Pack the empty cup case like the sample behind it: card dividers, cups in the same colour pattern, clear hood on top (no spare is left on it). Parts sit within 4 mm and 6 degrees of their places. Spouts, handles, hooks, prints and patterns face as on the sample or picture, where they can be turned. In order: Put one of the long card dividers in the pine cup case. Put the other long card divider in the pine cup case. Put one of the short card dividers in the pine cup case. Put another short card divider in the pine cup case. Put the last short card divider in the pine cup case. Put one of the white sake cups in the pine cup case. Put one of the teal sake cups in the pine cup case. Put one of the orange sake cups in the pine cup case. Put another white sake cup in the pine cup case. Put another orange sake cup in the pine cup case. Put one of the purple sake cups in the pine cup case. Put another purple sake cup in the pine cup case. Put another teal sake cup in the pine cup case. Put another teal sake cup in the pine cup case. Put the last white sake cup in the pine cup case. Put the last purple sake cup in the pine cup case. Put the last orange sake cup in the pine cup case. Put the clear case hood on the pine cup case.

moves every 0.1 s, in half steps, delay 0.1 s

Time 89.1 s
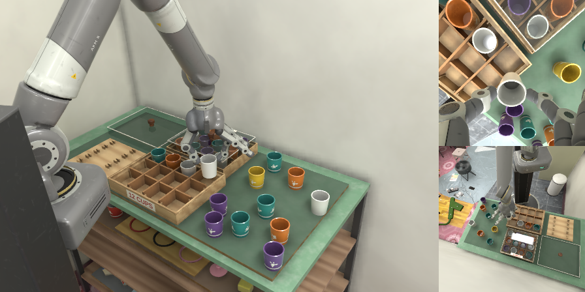C531 R477666514502600501599498512047t500463676i530623658m500533678r470626655e445520459

R381498557e453494535
R379500559
R377502559
R381508557
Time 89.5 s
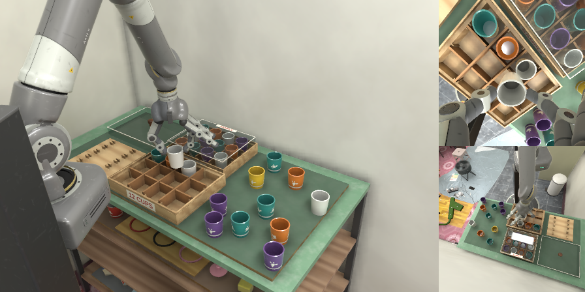C531 R450666527502600500599498512047t500463676i530623658m500533678r470626655e433519468

R388526554
R396542550
R427538535
R460524519
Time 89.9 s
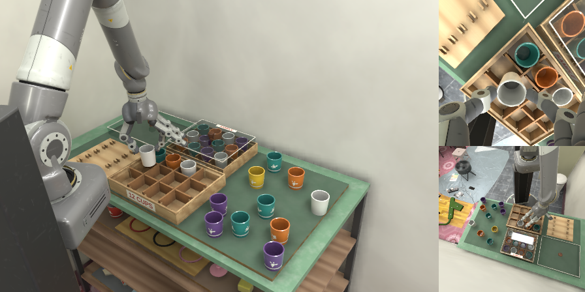C531 R429673537501600500599499512047t500463676i530623658m500533678r470626655e426522478

R485508507e503508508
hold
R502500498
hold
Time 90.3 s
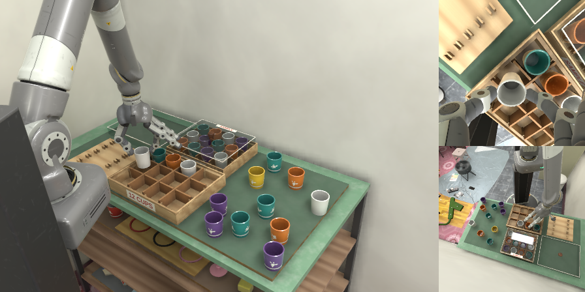C531 R426675538501600500599499512047t500463676i530623658m500533678r470626655e425524481

R500502500
R500514500
R502528500
R502536500
